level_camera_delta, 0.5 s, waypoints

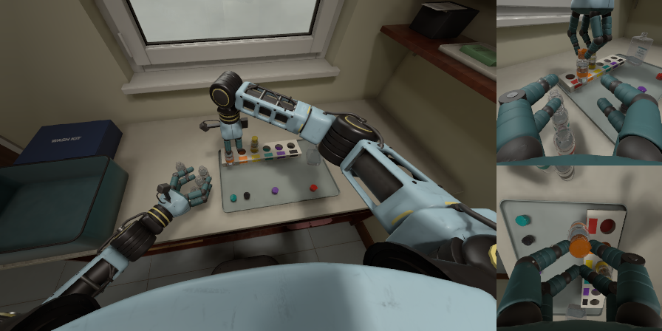R -54 458 384, 0 100 0, -20 0 98, 18, tips 19 -17 130, 19 17 131, -19 5 127, -19 -5 127. L -154 460 256, 49 20 85, 87 0 -50, 53, tips 18 35 131, 19 -34 131, -19 -34 131, -19 34 131. Base. Head -8 56. Camera 603, 0 83 56, 100 0 0

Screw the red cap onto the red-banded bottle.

R506500536501369500485t500522490i499465480m500477485r500523485 L442580466504530497499t500500500i500500500m500500499r500500500 B500500500
